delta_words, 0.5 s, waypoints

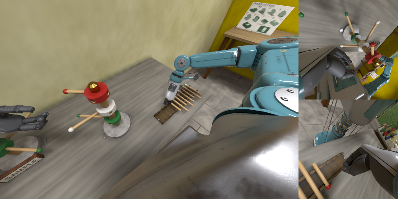R 116 471 341, 1 99 17, -50 15 -85, 0, tips 15 38 124, 21 53 126, 4 53 125. L -317 245 136, 97 -17 17, -18 -98 5, 20, tips 15 -29 124, 21 -64 126, 4 -64 125. Base. Head -36 53. Camera 583, 0 80 60, 100 0 0

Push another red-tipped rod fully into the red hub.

R left 14 up 10 near 11 tipaway 1 ccw 6t501512496i499492498m500495498 L right 18 down 3 near 27 cw 2 tipright 2 close 1t500500500i500500500m500500500 B500500500
